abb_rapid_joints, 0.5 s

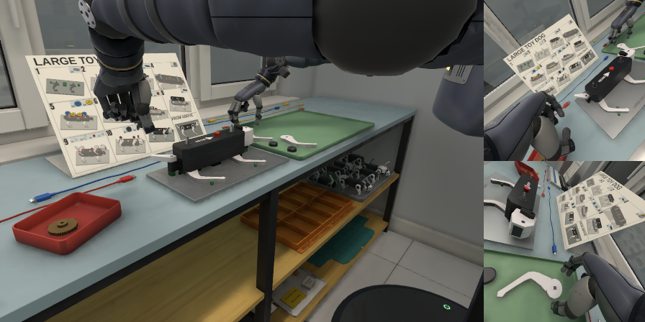R joints 76 58 -86 87 88 -44 -8, 608 -290 771, 0 0 -100, 82 58 0, 55, tips 15 12 124, 24 82 125, 6 82 125, -10 40 67, -21 39 60. L joints 87 46 -85 72 106 -58 -17, 651 226 872, -11 -13 -99, -76 65 0, 12, tips 18 -28 107, 18 -66 108, 7 -43 74, -10 -40 66, -21 -39 60. Torso joints 563. Base. Camera 337 670 1024, 27 -89 -37, -96 -29 2
T_ROB_R: MoveAbsJ [75.6,58.3,-86.5,87.5,87.6,-43.9,-8.0], vmax, fine, tool0;
T_ROB_R: g_MoveTo 55.3;
T_ROB_R: Set_thumb [15.2,12.0,124.5];
T_ROB_R: Set_index [23.6,82.3,125.5];
T_ROB_R: Set_middle [6.4,82.1,125.1];
T_ROB_R: Set_ring [-9.8,40.1,66.6];
T_ROB_R: Set_little [-21.3,38.9,60.2];
T_ROB_L: MoveAbsJ [86.8,45.7,-84.8,71.7,106.3,-58.5,-16.8], vmax, fine, tool0;
T_ROB_L: g_MoveTo 11.8;
T_ROB_L: Set_thumb [17.8,-27.8,106.8];
T_ROB_L: Set_index [17.7,-65.8,108.2];
T_ROB_L: Set_middle [6.5,-43.3,74.4];
T_ROB_L: Set_ring [-9.9,-39.8,66.0];
T_ROB_L: Set_little [-21.0,-39.0,59.5];
Set_torso [562.8];
Set_base [0.0,0.0,0.0];

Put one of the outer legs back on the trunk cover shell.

T_ROB_R: MoveAbsJ [75.0,58.3,-86.7,87.5,86.5,-43.2,-6.7], vmax, fine, tool0;
T_ROB_R: g_MoveTo 55.5;
T_ROB_R: Set_thumb [15.3,11.6,124.5];
T_ROB_R: Set_index [23.8,82.7,125.5];
T_ROB_R: Set_middle [6.4,82.3,125.1];
T_ROB_R: Set_ring [-9.8,40.2,66.7];
T_ROB_R: Set_little [-21.1,38.9,60.2];
T_ROB_L: Set_thumb [17.7,-28.2,106.8];
T_ROB_L: Set_index [17.2,-66.2,108.1];
T_ROB_L: Set_middle [6.5,-43.4,74.6];
T_ROB_L: Set_ring [-9.9,-39.9,65.7];
T_ROB_L: Set_little [-21.1,-39.2,58.7];
